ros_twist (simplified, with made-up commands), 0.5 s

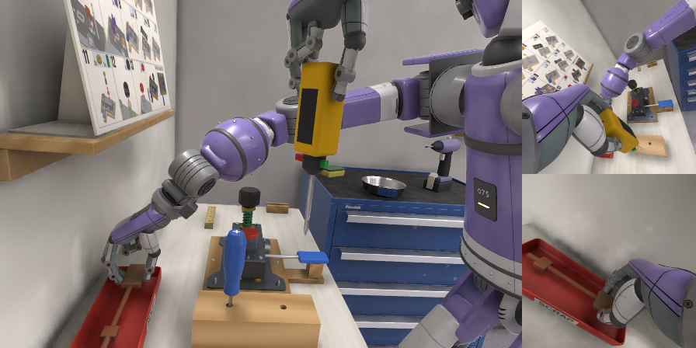R 685 -51 46, 0 1 -100, 100 0 0, 29, tips 17 25 124, 25 69 125, 7 69 125, -10 43 55. L 425 115 408, -1 2 -100, -44 90 2, 35, tips 16 -20 124, 25 -71 126, 6 -70 125, -10 -43 56. Base. Camera 552 501 403, -16 -95 -26, -99 14 9

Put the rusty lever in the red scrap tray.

right_twist: {linear: {x: -0.001, y: 0.000, z: -0.043}, angular: {x: 0.00, y: 0.00, z: 0.00}}
right_gripper: {position: 0.016}
right_thumb: {thumb_x: -0.008, thumb_y: -0.075, thumb_z: 0.037}
right_index: {index_x: 0.005, index_y: 0.039, index_z: 0.014}
right_middle: {middle_x: 0.004, middle_y: 0.038, middle_z: 0.018}
right_ring: {ring_x: 0.000, ring_y: 0.000, ring_z: 0.000}
left_twist: {linear: {x: 0.000, y: 0.000, z: 0.000}, angular: {x: 0.00, y: 0.00, z: 0.00}}
left_gripper: {position: 0.020}
left_thumb: {thumb_x: 0.000, thumb_y: 0.000, thumb_z: 0.000}
left_index: {index_x: 0.000, index_y: 0.000, index_z: 0.000}
left_middle: {middle_x: 0.000, middle_y: 0.000, middle_z: 0.000}
left_ring: {ring_x: 0.000, ring_y: 0.000, ring_z: 0.000}
cmd_vel: {linear: {x: 0.000, y: 0.000}, angular: {z: 0.000}}
